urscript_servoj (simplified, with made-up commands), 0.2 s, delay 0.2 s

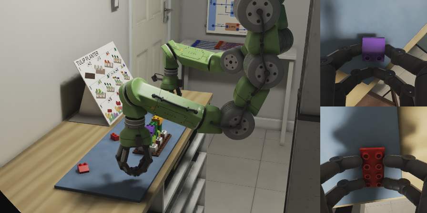R joints 22 -18 64 48 142 115 -139, 455 -345 40, 0 0 -100, -18 -98 0, 26, tips 18 -22 130, 18 20 130, -18 20 130, -18 -21 130. L joints 15 -12 22 101 123 143 143, 399 280 58, 0 0 -100, -83 -56 0, 25, tips 19 20 146, 18 -21 147, -18 -5 141, -18 4 141. Torso joints 732. Base. Camera -14 1462 724, 26 -90 -34, -96 -28 1
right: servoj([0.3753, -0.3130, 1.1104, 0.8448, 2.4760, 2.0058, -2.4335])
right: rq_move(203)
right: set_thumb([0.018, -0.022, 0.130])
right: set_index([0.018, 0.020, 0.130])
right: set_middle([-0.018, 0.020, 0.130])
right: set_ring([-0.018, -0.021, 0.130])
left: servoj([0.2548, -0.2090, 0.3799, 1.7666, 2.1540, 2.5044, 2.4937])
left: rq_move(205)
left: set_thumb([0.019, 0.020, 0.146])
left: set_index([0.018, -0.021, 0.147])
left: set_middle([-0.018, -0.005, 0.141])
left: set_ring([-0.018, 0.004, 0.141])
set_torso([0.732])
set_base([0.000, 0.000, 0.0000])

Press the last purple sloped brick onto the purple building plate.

right: rq_move(232)
right: set_thumb([0.018, -0.018, 0.128])
right: set_index([0.018, 0.013, 0.127])
right: set_middle([-0.018, 0.011, 0.125])
right: set_ring([-0.018, -0.010, 0.125])
left: servoj([0.0239, -0.2687, 0.5806, 1.7235, 1.9416, 2.7631, 2.2845])
left: rq_move(236)
left: set_thumb([0.019, -0.011, 0.130])
left: set_index([0.018, 0.023, 0.121])
left: set_middle([-0.018, 0.019, 0.126])
left: set_ring([-0.018, -0.021, 0.125])
set_base([0.000, 0.000, 0.0001])
